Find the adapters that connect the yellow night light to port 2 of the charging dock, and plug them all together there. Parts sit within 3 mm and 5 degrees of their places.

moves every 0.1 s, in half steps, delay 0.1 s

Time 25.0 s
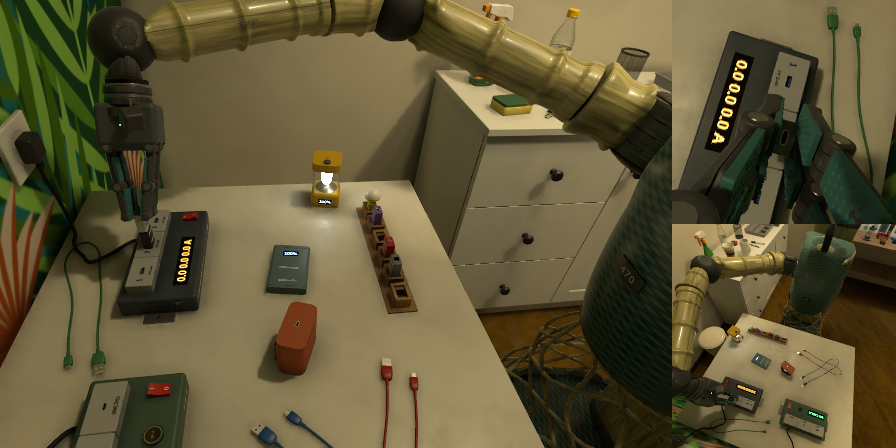C539 R434598380507588454401500484013e532542471

hold
hold
R498506498
R498500500
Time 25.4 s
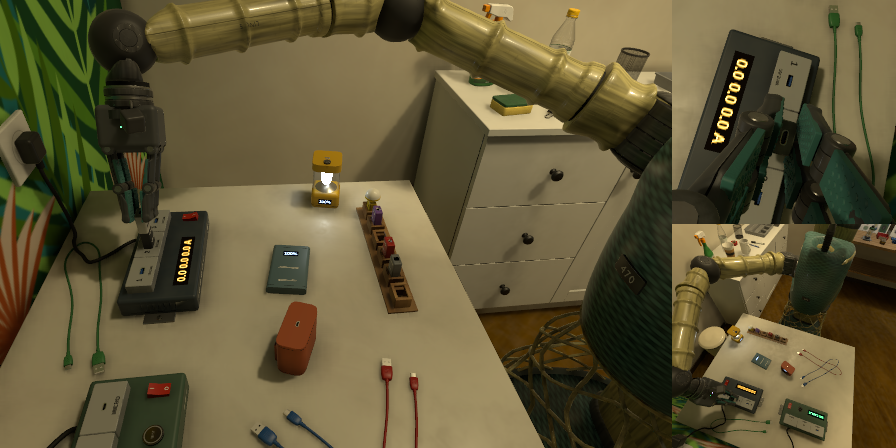C539 R435599380507589454401500484013e531543472

R498498500
hold
hold
R500498500500500500533
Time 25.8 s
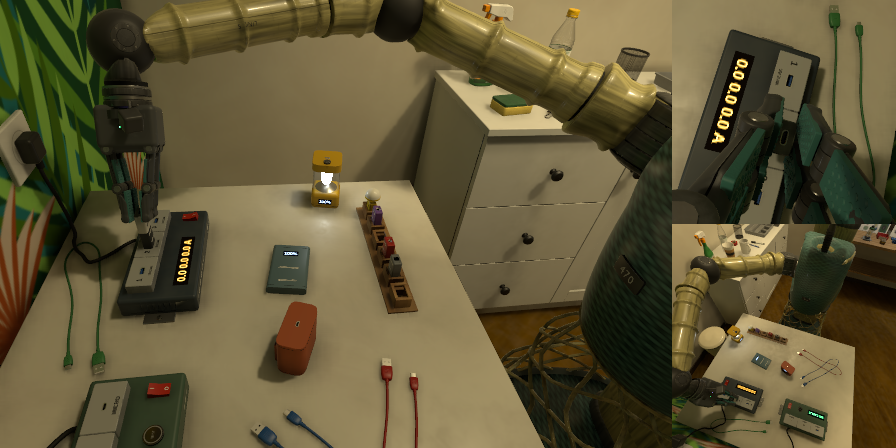C539 R434599380508589454401501484013e531543471

hold
hold
R500498498
hold
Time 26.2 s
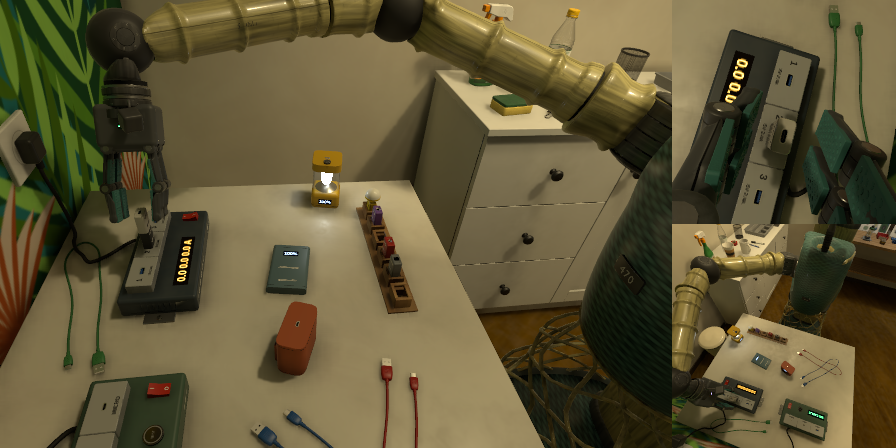C539 R434598380508589454401501484047e531543471

hold
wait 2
R499478508
R503458518
R526448530
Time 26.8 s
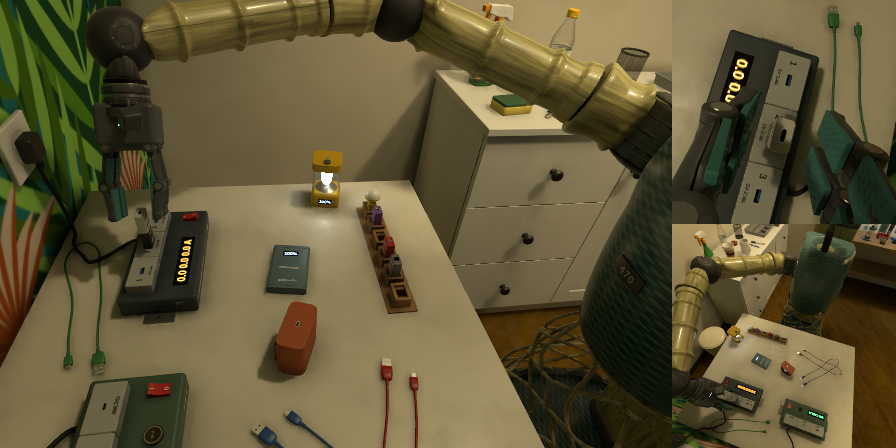C539 R434597381508589454401501484046e532542471

R551454538
R577474541
R593498535
R601512533
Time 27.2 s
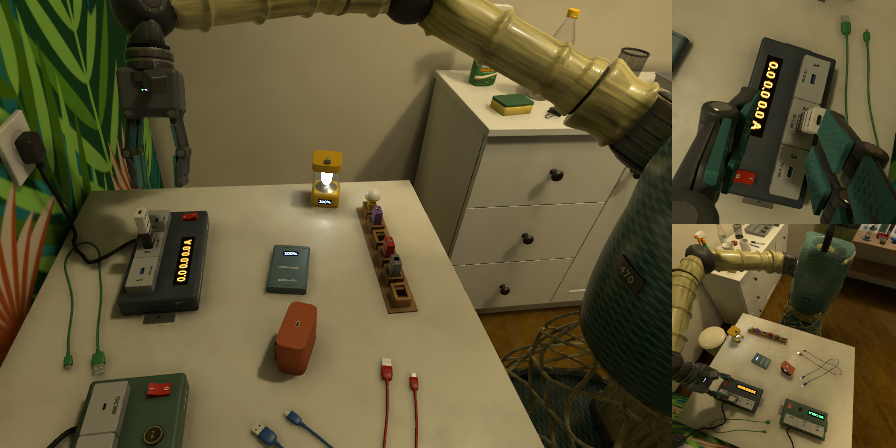C539 R444588389507589454401500484046e539536483

R601514533e558502584
R603514533e560506580
R601514533502498500500e561504574
R601516533
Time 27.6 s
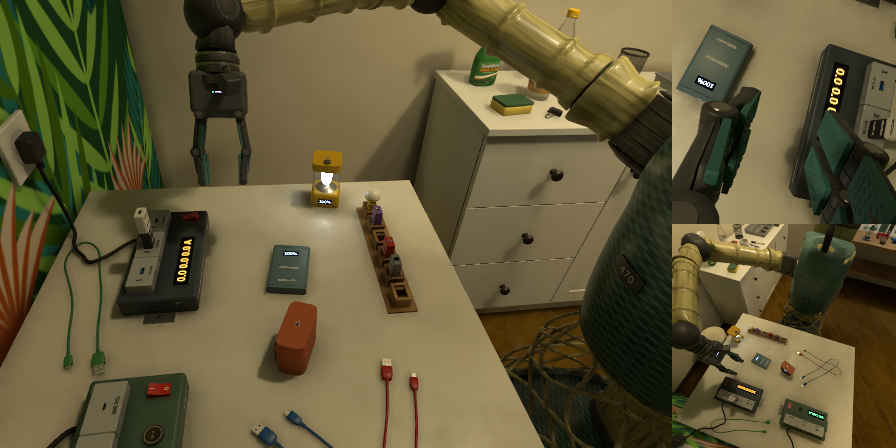C539 R466591396507589454401500484046e553535502

R603516533
R603516533
R601516533
R601516533e566522559
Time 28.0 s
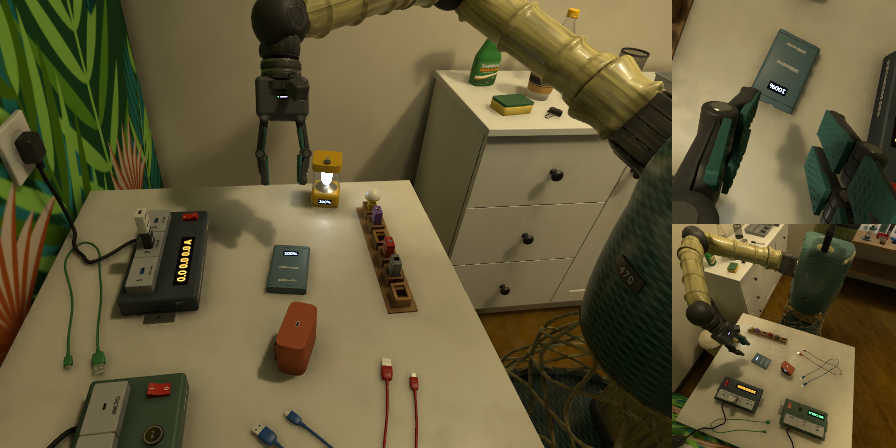C539 R488594403506589455401499484046e567537517

R600516531e566526557
R598516531e568526553
R594514529e568526549
R582512526
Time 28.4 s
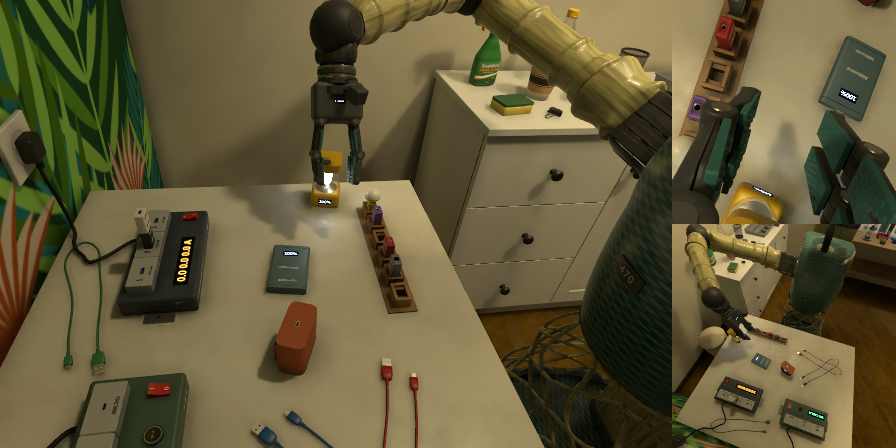C539 R510597410506589455401499484046e582542530

R566510521
R545508513
R529506508
R514502503
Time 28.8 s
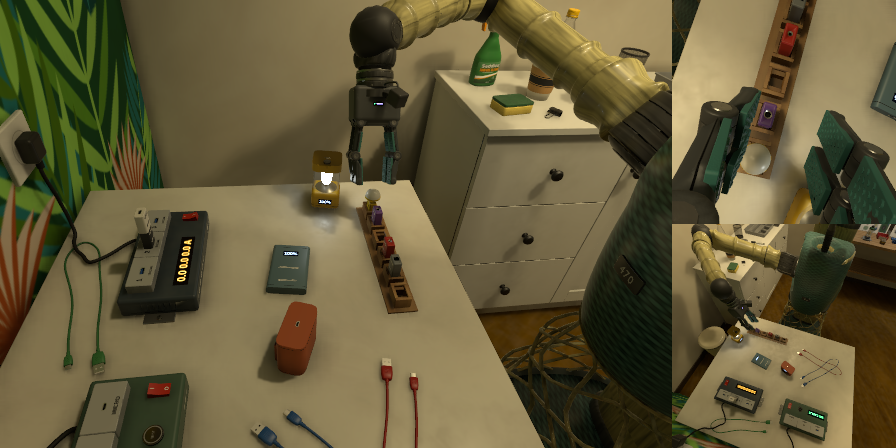C539 R525599415507589455401499484046e594546537

R504500502
hold
hold
R501514492
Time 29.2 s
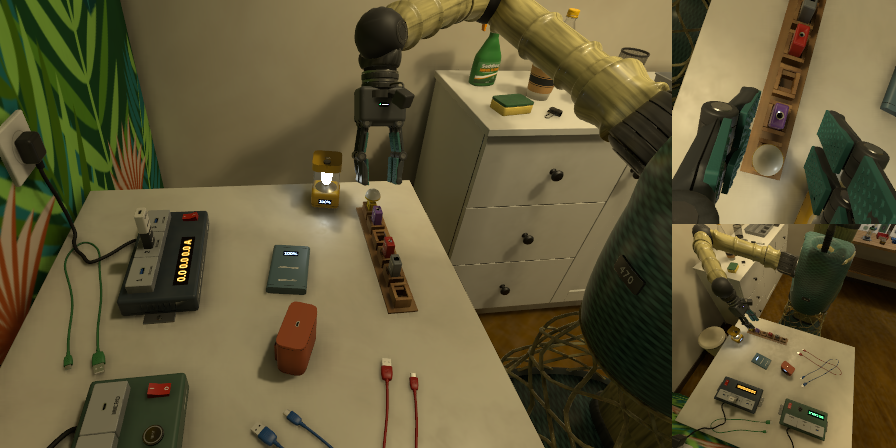C539 R527600416507589455401500484046e595547538

R503528486
R505540482
R505544482
R503540484
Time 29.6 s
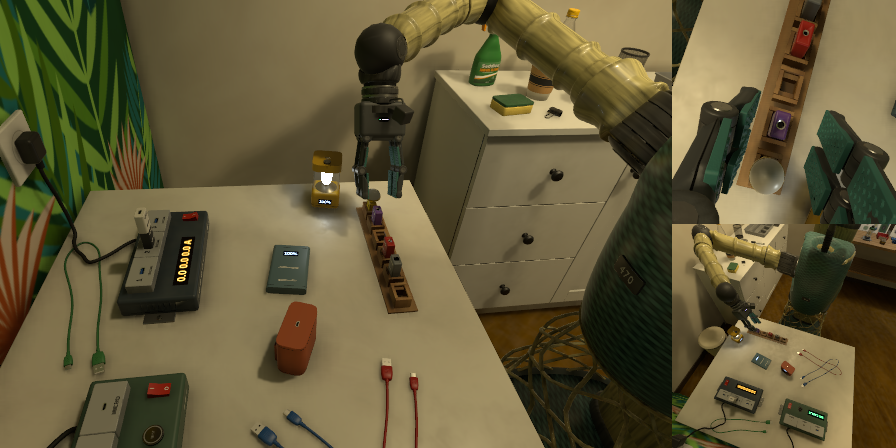C539 R528606413508589455401500484046e593547537

R501532488
R501522492
R502514494
hold
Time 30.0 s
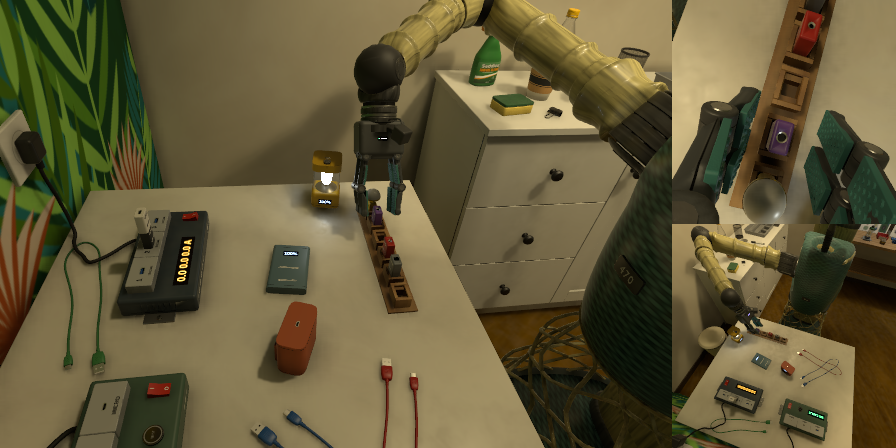C539 R528613411508589455401500484046e590548536

R500502498
R500500500500502500460
R500500500500502500460
R500498498500500500460
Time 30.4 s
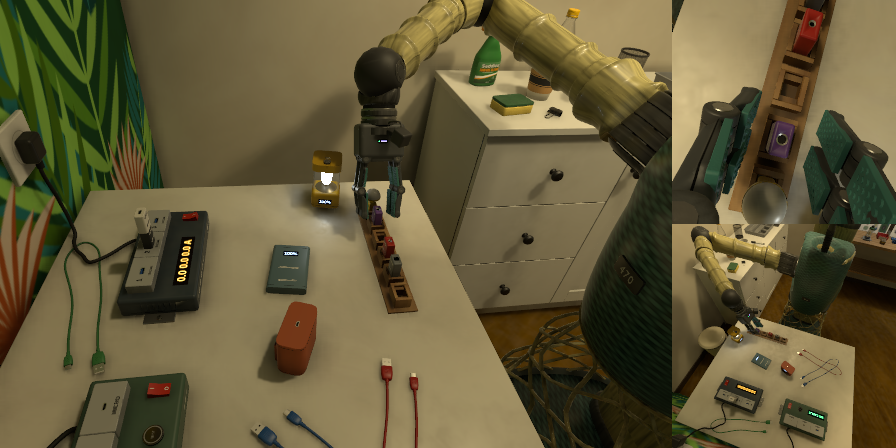C539 R528614411507589455401500484038e590548536

R500498498500500500472
hold
hold
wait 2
R502486500e500502498
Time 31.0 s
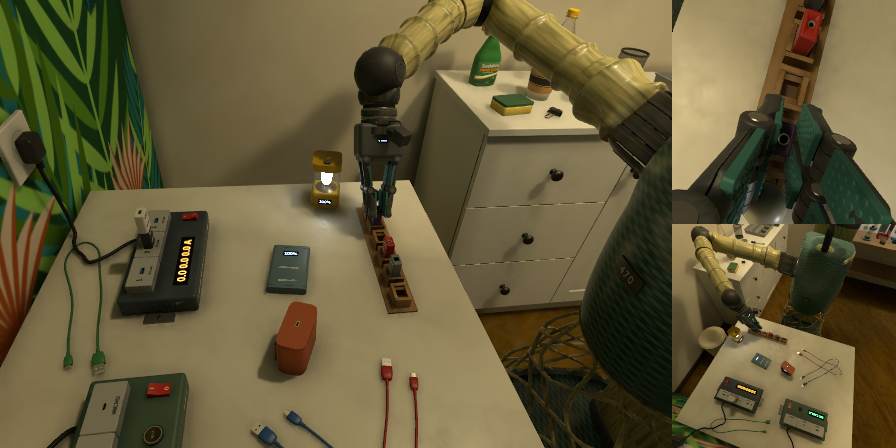C539 R528613410507589455401500484013e590548536

R502468500e502498498
R500450498e502488496
R492438495
R467434488
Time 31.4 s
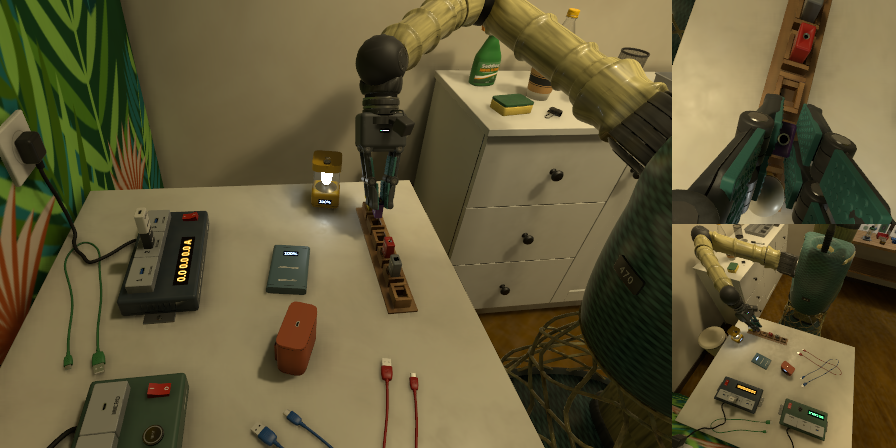C539 R528607410507589455401500485013e591547536

R440436480
R420456472
R408474468
R404484469e432482449
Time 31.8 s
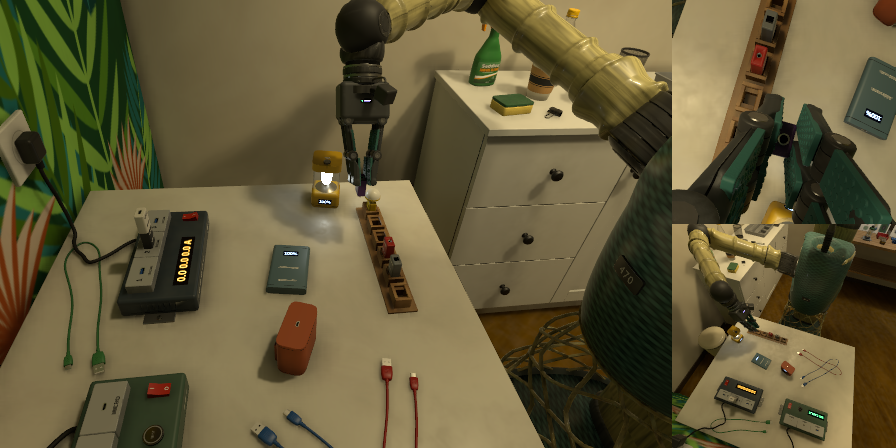C539 R516594407508589455401500484013e583539529

R402486469500500502500e432488447
R401488467
R401488467
R401488467
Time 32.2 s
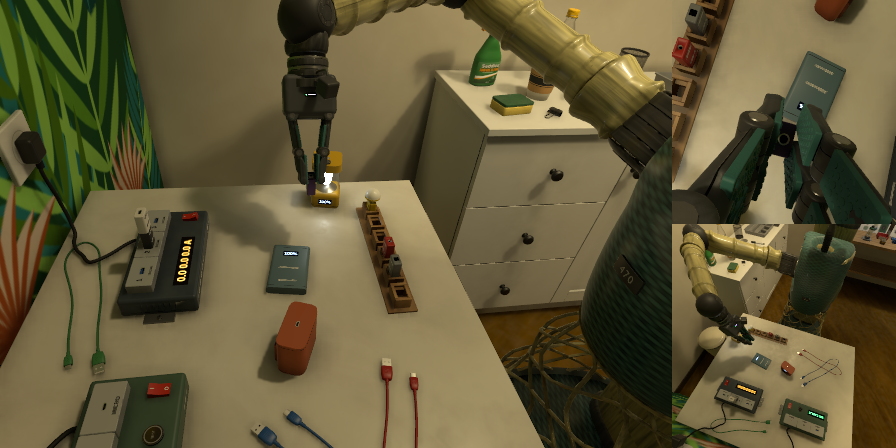C539 R494591400508589455401501484013e568535517

R402488469
R402490469
R404488469e441504434
R401488467
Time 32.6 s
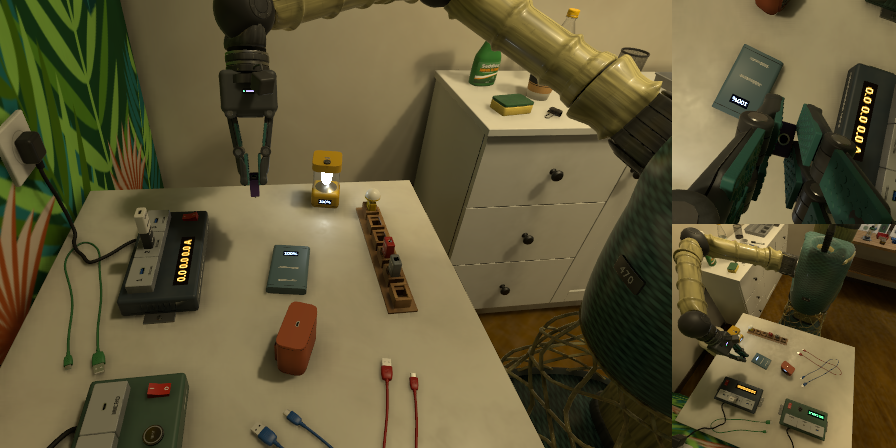C539 R473588393508589455401501484013e554533502

R402490469
R406490469
R412488470
R424490475
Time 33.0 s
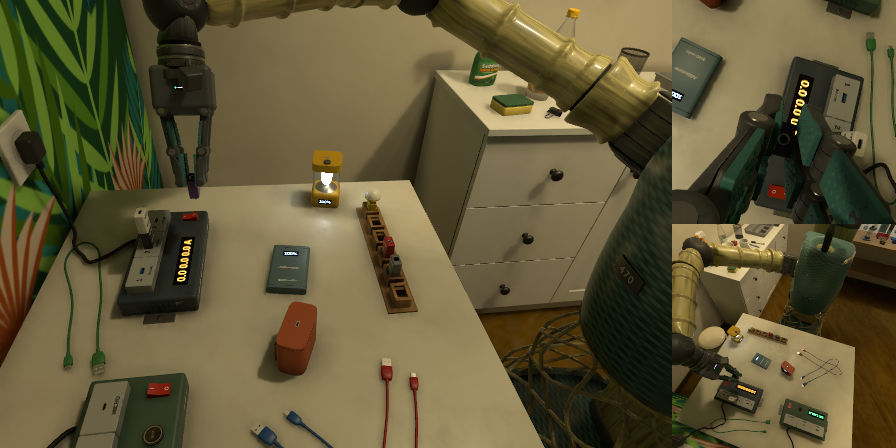C539 R451586386508589455401501484013e542534486

R438494480
R455496487
R471498492
R488498497
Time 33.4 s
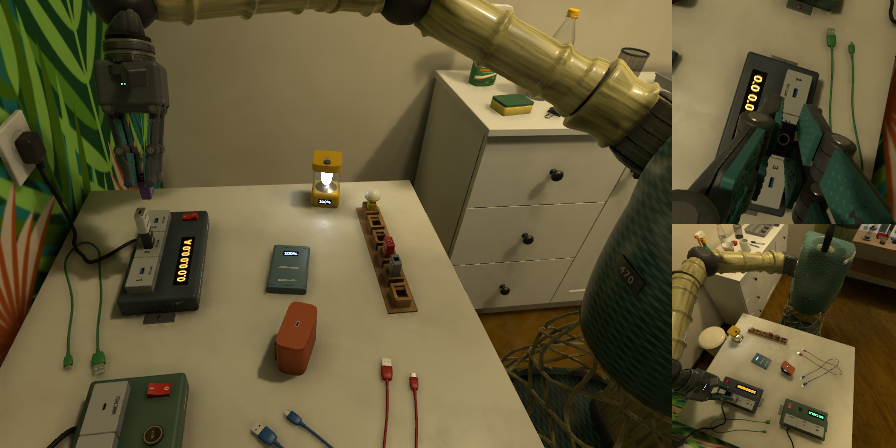C539 R437584381508589455401500484013e534535472

hold
R500500500
hold
hold
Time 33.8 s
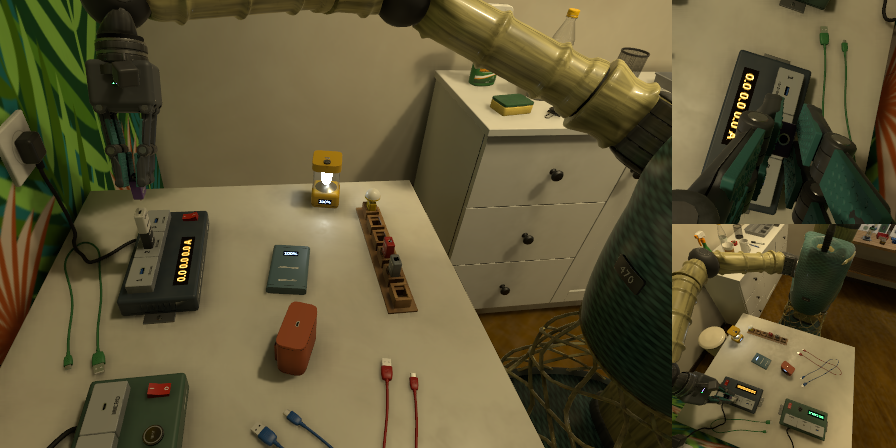C539 R436584381507589455401500484013e533536471

hold
R498508496
R493518492
R493522492
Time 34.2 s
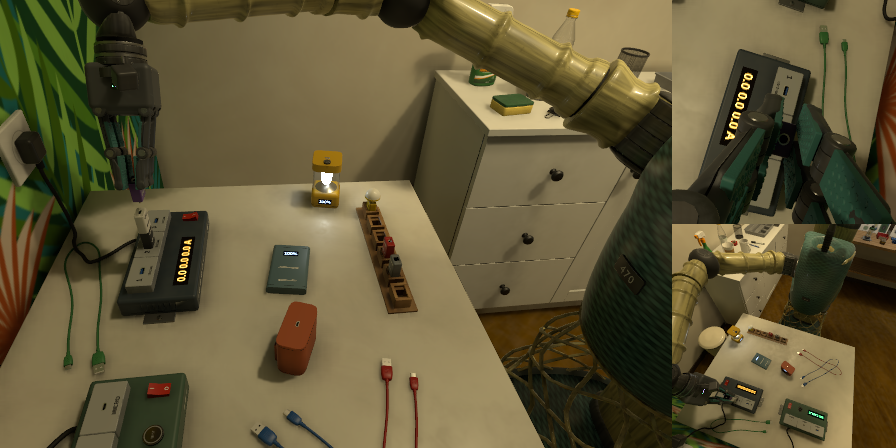C539 R435585380507589455401500484013e533536470

R496516496500502500500
hold
hold
R500500498
hold
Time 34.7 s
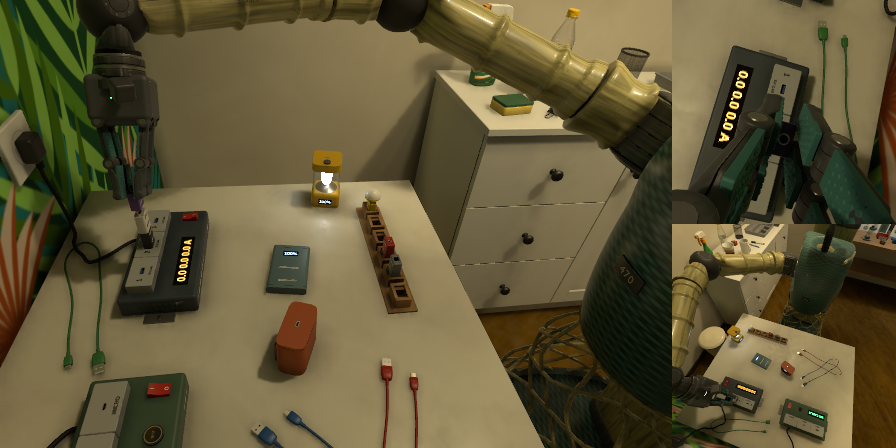C539 R434588380507589455401500485013e532538470

hold
R502500500
R502502500
R500504500
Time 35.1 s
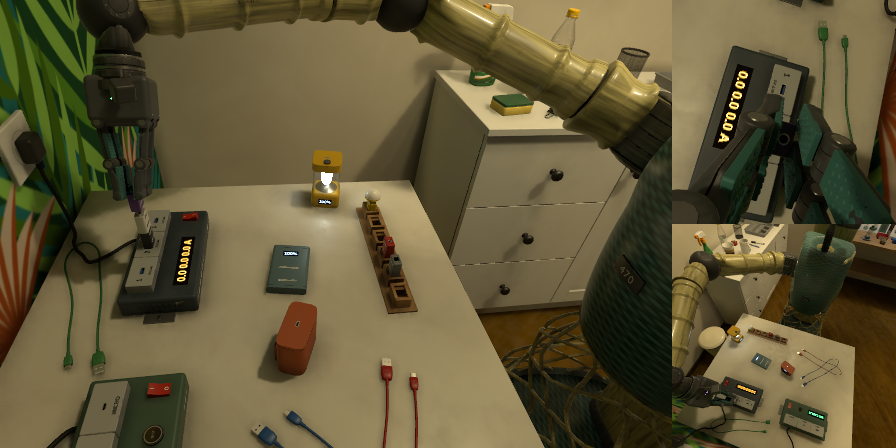C539 R434588380507589455401500485013e532538470

R500504498
R500506498
R500510498
R500514498
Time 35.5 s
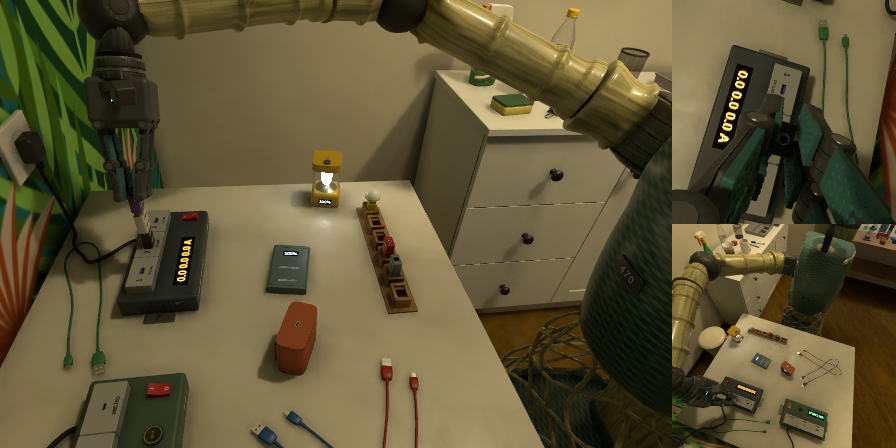C539 R434589380507589455401500485013e532538470

R500518498
R500522498
R500524498
hold
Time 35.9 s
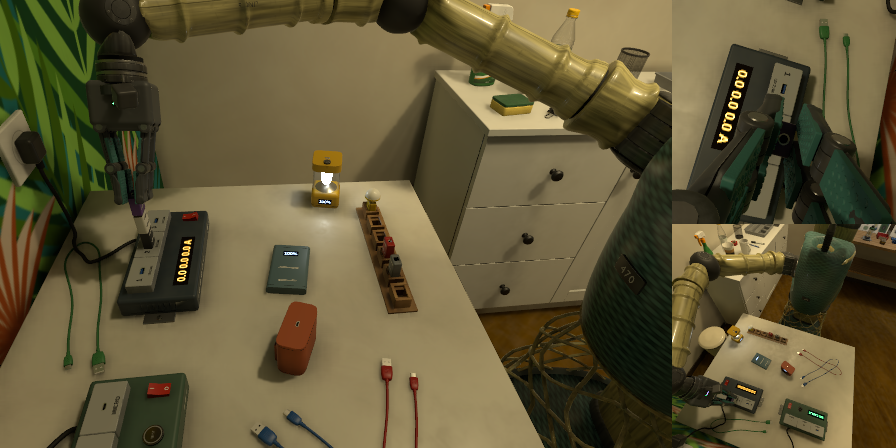C539 R434590380507589455401500485013e532538470

hold
hold
R500508498
R498500500
R498498500
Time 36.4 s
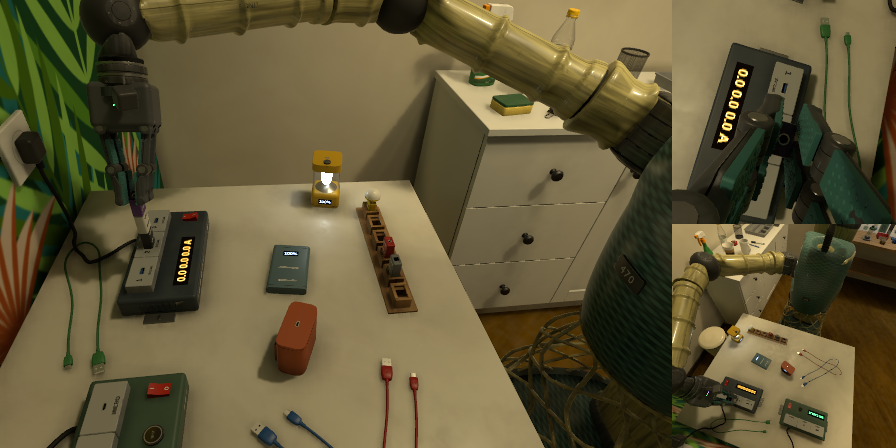C539 R434590380507589455401500485013e532539470

hold
hold
R500498498500500500533
hold
hold
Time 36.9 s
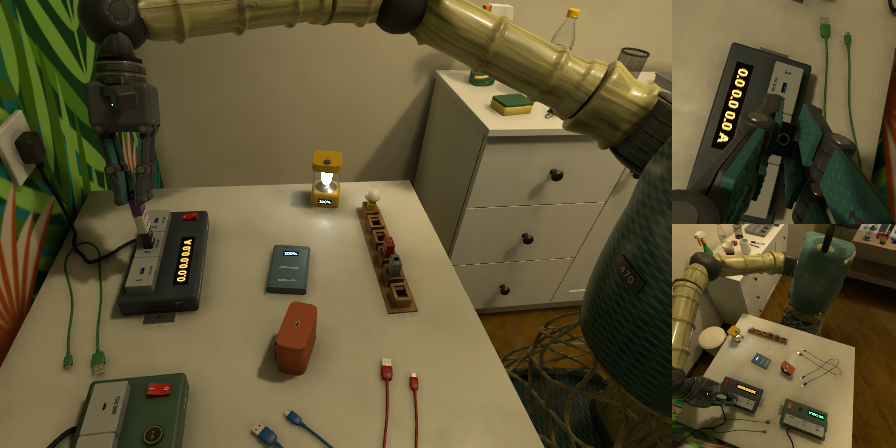C539 R434590380507589455401501485014e532539470

R502498500
hold
hold
hold
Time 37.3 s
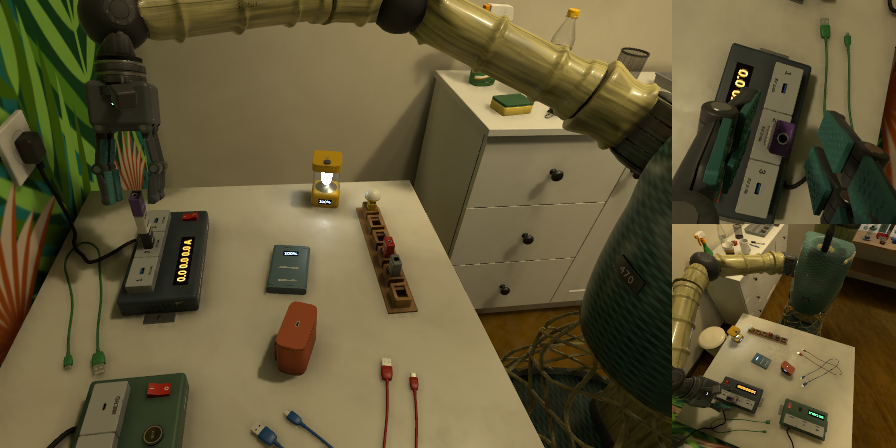C539 R434590380507589455401500485046e532538470

hold
R499480508
R501458518
R522446528
R547450535
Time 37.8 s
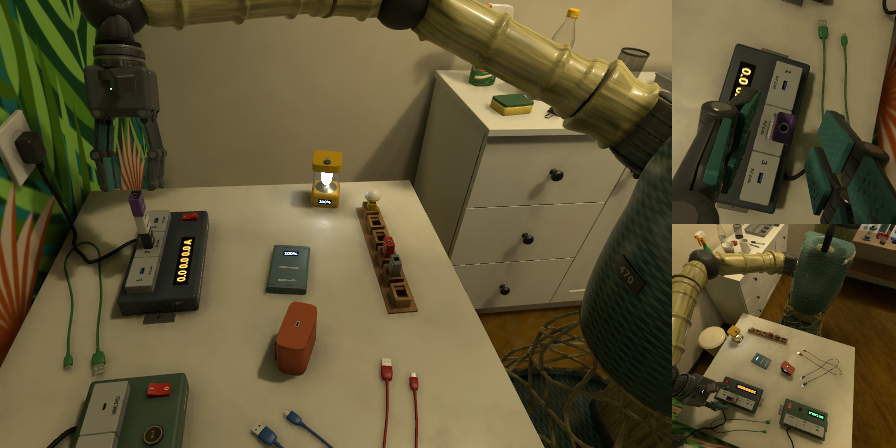C539 R435584383507589455401500485047e533537470

R571468539
R589490538e552490586
R597502535
R599506535
